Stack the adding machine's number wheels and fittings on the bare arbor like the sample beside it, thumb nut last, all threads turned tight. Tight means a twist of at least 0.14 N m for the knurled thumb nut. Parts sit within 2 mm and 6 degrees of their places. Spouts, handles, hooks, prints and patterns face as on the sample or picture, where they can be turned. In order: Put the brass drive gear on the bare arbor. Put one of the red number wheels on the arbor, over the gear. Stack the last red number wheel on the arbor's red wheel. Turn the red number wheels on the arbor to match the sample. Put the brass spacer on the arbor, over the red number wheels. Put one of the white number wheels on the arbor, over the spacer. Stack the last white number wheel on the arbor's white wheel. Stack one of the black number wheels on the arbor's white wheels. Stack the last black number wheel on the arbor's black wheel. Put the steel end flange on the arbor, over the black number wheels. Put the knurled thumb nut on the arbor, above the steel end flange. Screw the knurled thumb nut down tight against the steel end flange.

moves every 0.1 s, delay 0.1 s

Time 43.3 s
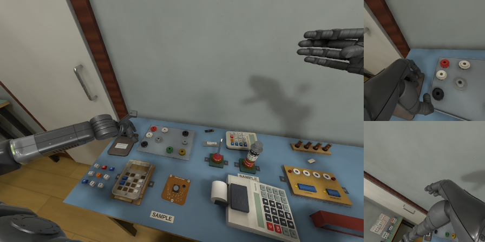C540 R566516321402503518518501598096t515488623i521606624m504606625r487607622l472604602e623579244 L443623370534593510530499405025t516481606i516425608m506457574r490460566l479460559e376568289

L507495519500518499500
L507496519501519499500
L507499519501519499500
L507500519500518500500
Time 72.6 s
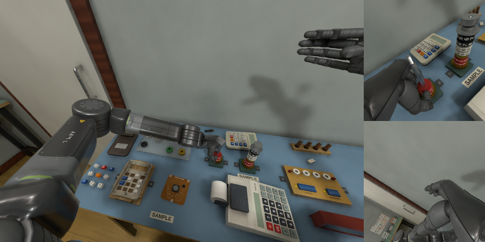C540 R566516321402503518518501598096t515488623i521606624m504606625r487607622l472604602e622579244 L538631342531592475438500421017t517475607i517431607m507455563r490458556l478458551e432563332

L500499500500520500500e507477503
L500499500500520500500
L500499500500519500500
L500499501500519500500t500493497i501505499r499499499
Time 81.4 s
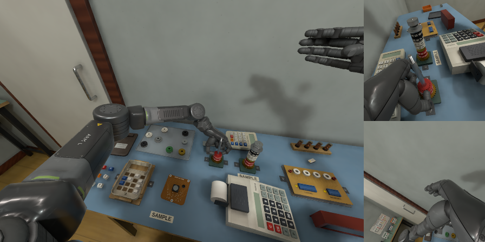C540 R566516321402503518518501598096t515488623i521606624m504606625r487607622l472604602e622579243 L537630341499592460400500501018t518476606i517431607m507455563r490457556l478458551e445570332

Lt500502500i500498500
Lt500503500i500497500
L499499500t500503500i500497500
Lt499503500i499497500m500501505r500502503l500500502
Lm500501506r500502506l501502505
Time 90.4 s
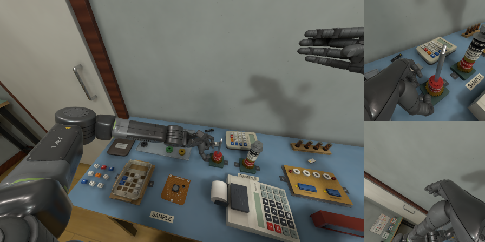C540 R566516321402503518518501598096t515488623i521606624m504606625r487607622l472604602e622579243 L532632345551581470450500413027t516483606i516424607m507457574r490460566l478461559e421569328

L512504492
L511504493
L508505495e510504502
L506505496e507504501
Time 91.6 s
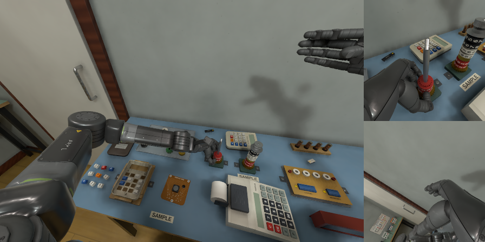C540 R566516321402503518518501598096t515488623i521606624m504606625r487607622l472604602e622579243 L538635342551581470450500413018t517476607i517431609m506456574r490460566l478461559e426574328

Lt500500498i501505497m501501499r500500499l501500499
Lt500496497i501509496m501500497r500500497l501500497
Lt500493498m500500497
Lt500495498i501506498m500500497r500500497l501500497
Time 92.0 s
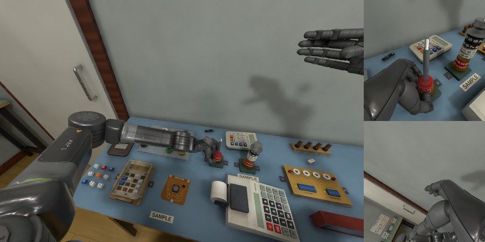C540 R566516321402503518518501598096t515488623i521606624m504606625r487607622l472604602e622579243 L538635342551581470450500413018t516477607i517432608m506456571r490460563l479461557e426574328

Lt500494498i501507497m500500497r500500497
Lt500498498i501504498m500500497r500500497l500500498
Lt500499499m500500497r500500497l500500498
Lm500500497r500500497l500499498
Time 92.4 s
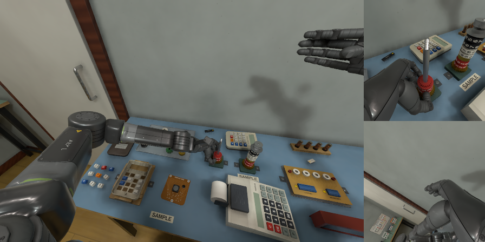C540 R566516321402503518518501598096t515488623i521606624m504606625r487607622l472604602e622579243 L538636342551581470450500413018t516477606i517431607m506456567r490460560l479461554e426574328

Lm500500497l500499498
Lm500500497r500499498l500499498
Li500504499m500499498
hold
L500499499500499500500m500499499r499499499l500499499
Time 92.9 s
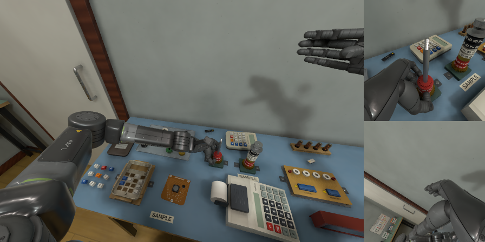C540 R566516321402503518518501598096t515488623i521606624m504606625r487607622l472604602e622579243 L538635342551581470450500413019t516477607i517432607m506456564r491459557l479460552e426574328

L500499498500493500500
L499498498500486500500t501495498i501507498r500499499
L499498498500482500500t501494498i501508498r500498499
L499499498501481500500t501493498i501509497
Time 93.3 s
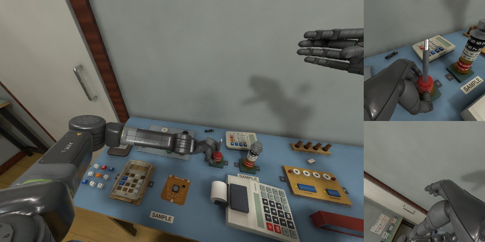C540 R566516321402503518518501598096t515488623i521606624m504606625r487607622l472604602e622579243 L538635342555581477462499407019t517477607i517432608m506455563r490458556l478459551e425580326

L500499498501481500500t501492497i502511496
L500499498500481500500t501491496e512515498
L500499498500481500500t501490496i502513495
L500499498500481500500
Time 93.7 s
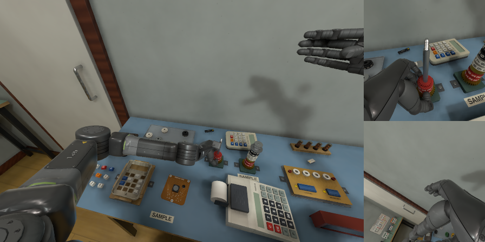C540 R566516321402503518518501598096t515488623i521606624m504606625r487607622l472604602e622579243 L538635342559581493489500401019t516477607i517432608m506455563r490457556l478459551e429587325

L500500498500481500500
L501499498500481500500e521512499
L501499498500481500500
L500499498500483500500
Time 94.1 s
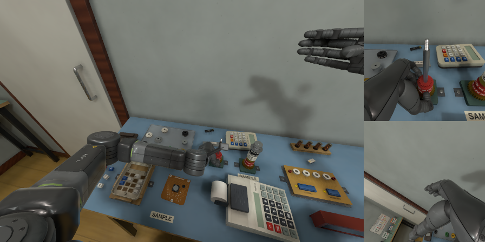C540 R566516321402503518518501598096t515488623i521606624m504606625r487607622l472604602e622579244 L538635342559581509516499401019t516477607i517432609m506455563r490457556l478459551e437592324

L500499499501489500500
hold
hold
Lt502492497i502510496
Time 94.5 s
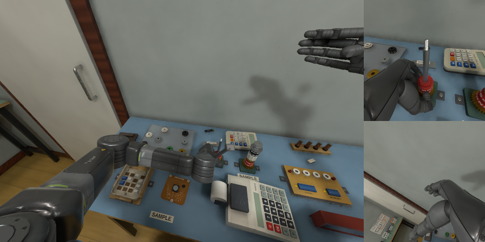C540 R566516321402503518518501598096t515488623i521606624m504606625r487607622l472604602e622579244 L538635342557580517529500404019t516477607i517432609m506455563r490457556l478459551e440595323

L500500500t500497499i500503499
Lt500501500i500499500
Lt500502500
Lt500503500i500498500
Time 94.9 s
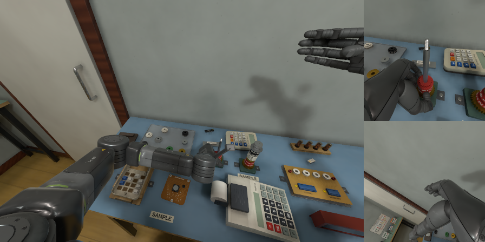C540 R566516321402503518518501598096t515488623i521606624m504606625r487607622l472604602e622579244 L538635342557580517529500404020t516478607i517431609m506455563r490457556l478459551e440595323

Lt500503500i500497500
Lt499505500i499493499m500501502r500501501l500501501
Lm500501505r500501502l501503503
Lt500501499m500502507r500502506l500502505
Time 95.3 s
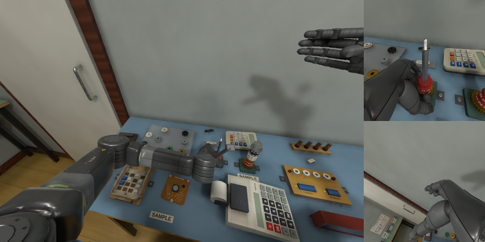C540 R566516321402503518518501598096t515488623i521606624m504606625r487607622l472604602e622579244 L538635342557580517529500404027t515482607i516425608m506456564r490458557l478459551e440595323

Lm500501507r500501504
Lm500500503r500503504l500500502
Lm500500503r500502503l501499503
L500499500499500501500m500500504r500501503
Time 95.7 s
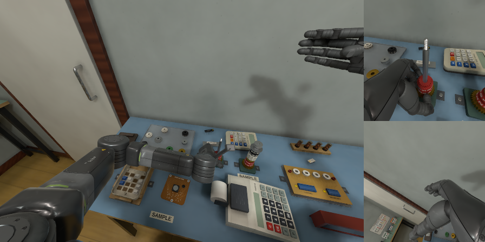C540 R566516321402503518518501598096t515488623i521606624m504606625r487607622l472604602e622579244 L538635342557580517529500404027t516482606i516423608m506457571r490461562l478461556e440595323

L499495499499498503500m500499504l500500502
L499490499498496505500m500499504r500499501l500500502
L501488499498495507500m500499503r500499501
L501488500498495507500r500499501l501500501e517491505
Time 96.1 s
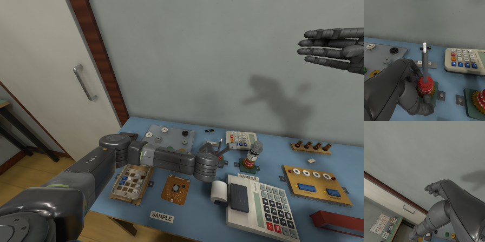C540 R566516321402503518518501598096t515488623i521606624m504606625r487607622l472604602e622579244 L537633342552584517532500405027t516482606i516423608m506456575r490460565l478460559e444593324

L502492499e511493504
Lm500500499r500500501
Lm500501498
hold
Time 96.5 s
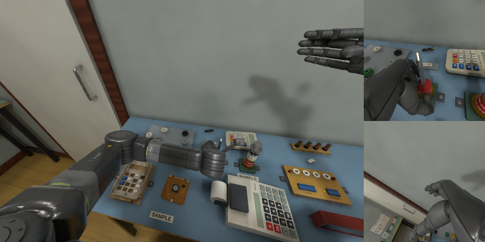C540 R566516321402503518518501598096t515488623i521606624m504606625r487607622l472604602e622579244 L538631342547586518536500407028t516482606i516423608m506456576r490460566l479460560e447591325

Lt501498500i501503500
L499500500t501492500i501508500
L499501499t501489500i501512500
L499501499t501491500i501507500
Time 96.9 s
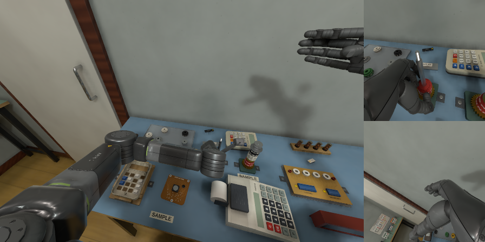C540 R566516321402503518518501598096t515488623i521606624m504606625r487607622l472604602e622579244 L538631342547586518536500407018t517476606i517430608m506457575r490460566l479461560e447592325

Lt500499500i500502499
Lt500498498i501506497m500500497r500499498l500500498
L499499500t500494497i502511495r500500497
L499498499t500491496i502511495m500500497r500500497l500500497
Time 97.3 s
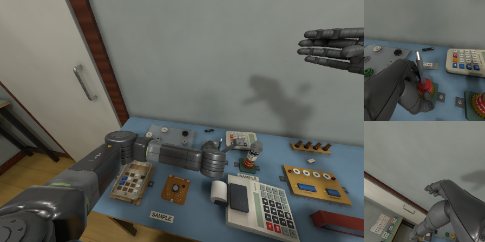C540 R566516321402503518518501598096t515488623i521606624m504606625r487607622l472604602e622579244 L538631342547586518536500407018t517477606i517431607m506457572r490460564l479460558e447592325

L499496499500501500500t500488496i502514495m500500497r500500497
L499496499500507500500m500500497r500500497l501500498
L499496500500514500500m500500497r500500497l501499498
L499497500500518500500m500500497r500500497l500499498
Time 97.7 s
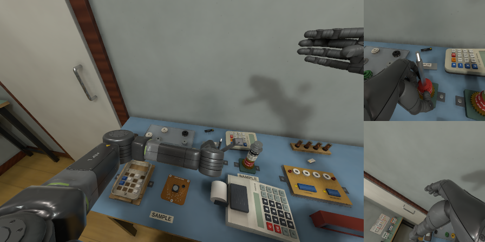C540 R566516321402503518518501598096t515488623i521606624m504606625r487607622l472604602e622579243 L538630342548587513526500403018t517477607i517431608m506457569r491460561l479460555e443590325

L499498500500519500500
L499498500500519499500t500487495m500500497r500499497l500500498e478488502
L499498500500518499500
L499499500500518500500m500500497l500499498
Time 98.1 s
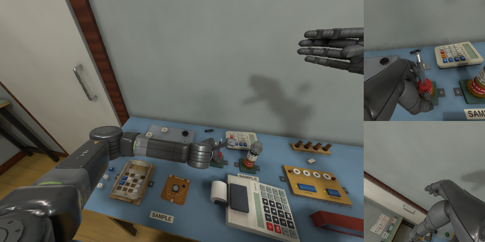C540 R566516321402503518518501598096t515488623i521606624m504606625r487607622l472604602e622579243 L538630342550586499499500400018t517477607i517431608m506457565r491459558l479459553e434586326

L499500500500518500500
L499500500500518500500m500499498r499499499l500499499
L500499500500518500500
L500499500500518500500e491484503
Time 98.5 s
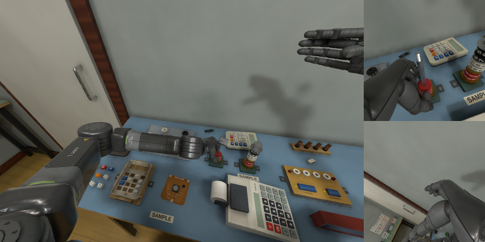C540 R566516321402503518518501598096t515488623i521606624m504606625r487607622l472604602e622579243 L538630341548587486472500404018t517477607i517431608m506456563r490458556l478458552e429582327

L500498500500519500500m500499500r500498499l500500499
L500498500500518500500
L500498500500517499500
L499499500500510499500
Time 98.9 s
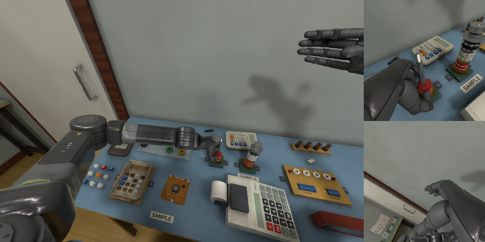C540 R566516321402503518518501598096t515488623i521606624m504606625r487607622l472604602e622579243 L538630341543586473448499415019t517477607i517431608m506455563r490457556l478458551e426575328

hold
hold
L500499499500504500500
L500500500500508500500
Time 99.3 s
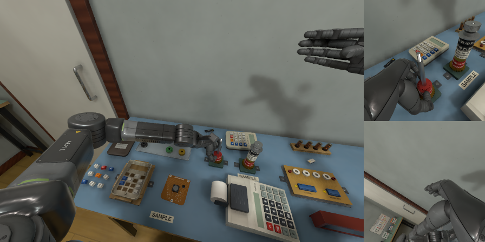C540 R566516321402503518518501598096t515488623i521606624m504606625r487607622l472604602e622579243 L538630341542586471444500417019t517477607i517431608m506455563r490456556l478458551e426574328

L499501500
L499502499t500490497i502511496
Lt500497499i501504499
Lt500501500i500499500
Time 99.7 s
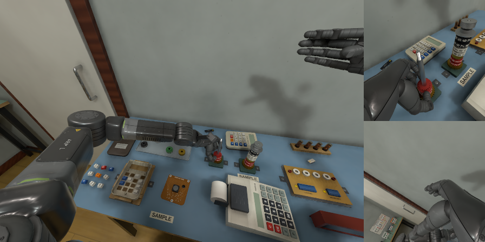C540 R566516321402503518518501598096t515488623i521606624m504606625r487607622l472604602e622579243 L538631341540586469440500420019t517477607i517431608m506455563r490456556l478458551e426573329

Lt500502500
Lt500503500i500498500
Lt499503500i499498500
Lt499504500i499494500m500501502r500501501l500501501
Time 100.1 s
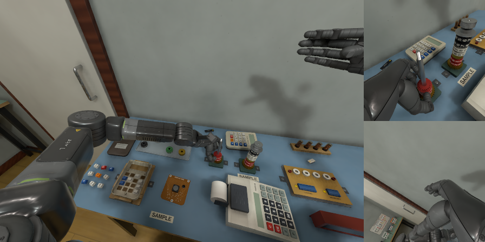C540 R566516321402503518518501598096t515488623i521606624m504606625r487607622l472604602e622579243 L538631341540586469440499420023t517480607i517429608m506455563r490456556l478458551e426573329

Lt499502500i499496500m500501505r500501502
Li500498499m500500506r500502506l501502505
Lm500500506r500501504l501501504
Lm500500506r500502506l501502504
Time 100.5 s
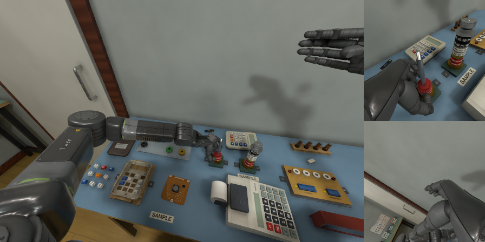C540 R566516321402503518518501598096t515488623i521606624m504606625r487607622l472604602e622579243 L538631341540586469440499420026t516482607i516425608m506456570r490459561l478460555e426573329

Lm500501505r500501505l501501503
hold
Ll500500502
Lr500500501
L498499501l500500501
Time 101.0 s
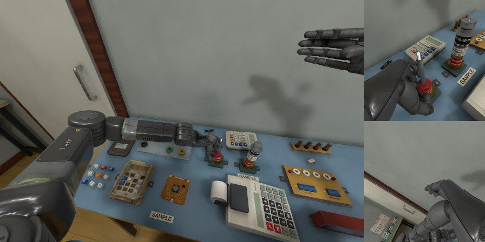C540 R566516321402503518518501598096t515488623i521606624m504606625r487607622l472604602e622579243 L538631341540586469440500420026t516482607i516425607m506457574r490460566l479462559e426573329

L492497505
L484495511501500500500
L477495516502497502500e486488498
L473496518503494504500e484489497
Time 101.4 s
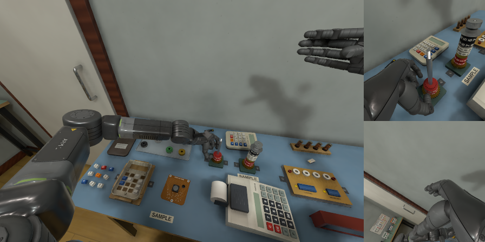C540 R566516321402503518518501598096t515488623i521606624m504606625r487607622l472604602e622579243 L532630346540587471441500419026t516482607i516425607m506457574r490460566l479462559e422570328

L470497520503491506500
L470497520504490507500
L475497517504491506500
L482498512503494505500
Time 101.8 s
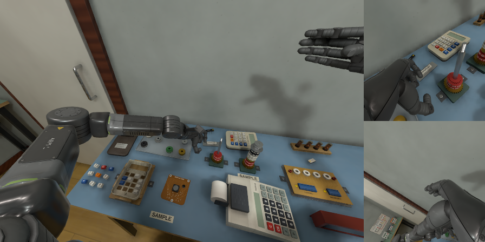C540 R566516321402503518518501598096t515488623i521606624m504606625r487607622l472604602e622579243 L520629355535592481452500412026t516482607i516425607m506457574r490460566l479462559e416568326

L491499505501497503500
L497499501
hold
hold
hold
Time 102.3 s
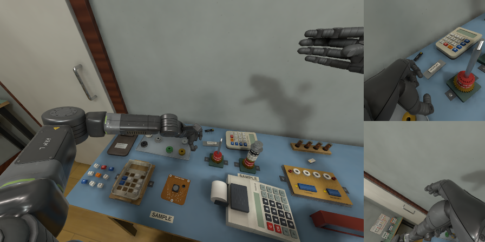C540 R566516321402503518518501598096t515488623i521606624m504606625r487607622l472604602e622579243 L518629356533593483455499411026t516482607i516425607m506457574r490460566l479462559e415567326

hold
hold
L500499499
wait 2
L508502492498500495500t501501499i500499500
L516505485496500490500
L521508480494500487500t500501500
L524508479493500486500
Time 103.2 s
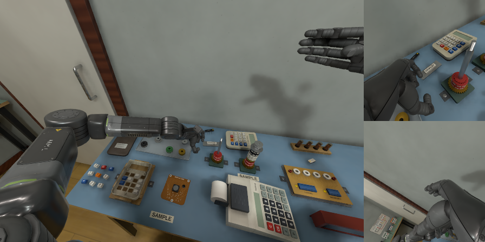C540 R566516321402503518518501598096t515488623i521606624m504606625r487607622l472604602e622579243 L523631352542588479455500411027t517482606i516424607m506457574r490460566l479462559e416572325

L523509480494500487500e507520497
L520507483495500489500
L516504488
L514503490
